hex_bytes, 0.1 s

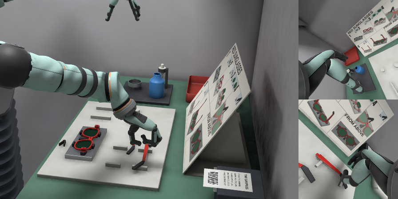R 4 585 969, 0 100 0, 99 0 -17, 9, tips 15 24 90, 15 55 92, 6 37 62. L -80 317 1348, 0 100 0, -98 0 -20, 81, tips 13 10 103, 18 -89 104, 3 -90 105. Base. Camera 1472, 1 41 91, 100 -3 0

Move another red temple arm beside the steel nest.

8297EE7F88028017D6E0E800800800800800800800800800800800800800800800000800800800800800800800800800800800800
